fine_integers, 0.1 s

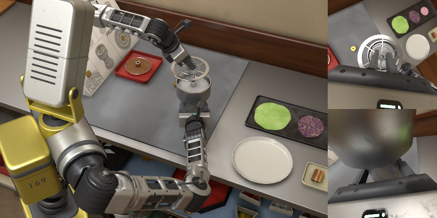R 552 159 82, 47 87 -17, 88 -48 0, 74. L 545 169 267, 55 -6 -83, -11 -99 0, 20. Base. Camera -73 -859 1250, 31 63 -71, 88 -47 -3
55200,15857,8242,-17212,-10237,-14444,7433,54516,16941,26654,29729,-1661,9014,2048,0,0,0

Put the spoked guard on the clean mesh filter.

55231,15875,8255,-17218,-10245,-14434,6447,55210,15800,25584,29607,-1827,9156,0,-26,1,-4
